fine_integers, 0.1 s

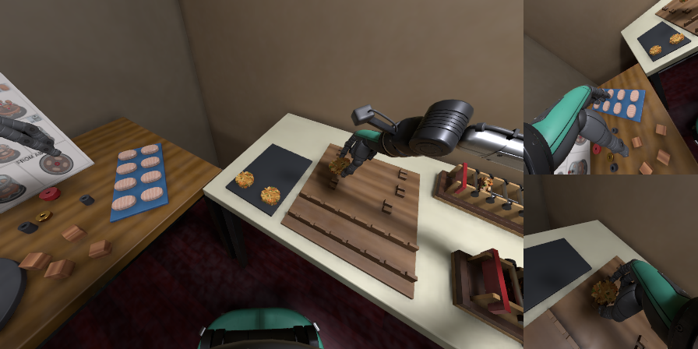R 474 -236 96, 7 23 -97, 97 -24 1, 33, tips 15 13 125, 15 78 125, 6 44 67, -10 41 59, -21 40 54. L 346 394 220, 0 -1 -100, -90 43 0, 96, tips 15 12 123, 21 -106 124, 4 -106 125, -13 -107 122, -28 -104 102. Base. Camera 143 -3 424, 67 -2 -74, -3 -100 0
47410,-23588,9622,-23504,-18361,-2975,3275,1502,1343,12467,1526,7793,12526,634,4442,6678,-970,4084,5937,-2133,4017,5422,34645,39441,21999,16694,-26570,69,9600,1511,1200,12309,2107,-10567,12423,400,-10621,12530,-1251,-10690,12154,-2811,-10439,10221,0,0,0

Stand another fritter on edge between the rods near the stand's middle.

46058,-29194,10630,-24908,-18261,-1172,1790,1511,1906,12406,1498,7306,12504,635,4443,6669,-974,4141,5869,-2094,4019,5429,34617,39428,22037,16703,-26575,68,9600,1511,1199,12309,2107,-10566,12423,400,-10620,12530,-1251,-10690,12154,-2811,-10439,10221,11,11,1
